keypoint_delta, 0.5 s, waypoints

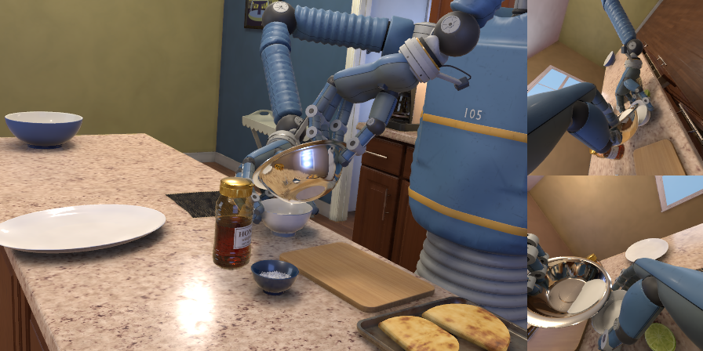R 67 379 1235, 35 56 -75, -91 0 -42, 112, tips 26 -1 198, 42 138 200, 11 134 199, -19 69 90. L 171 224 1141, -34 91 -23, 75 11 -65, 0, tips 27 -60 197, 36 -84 200, 7 -84 199, -22 -96 193. Camera 1352, 2 24 97, 100 -7 0

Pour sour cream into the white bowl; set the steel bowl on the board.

R500500500487499494513499506t500510501i500496500m500494499r500500500 L500499500500500501500500501t498476491i499520492m500507496r500504499
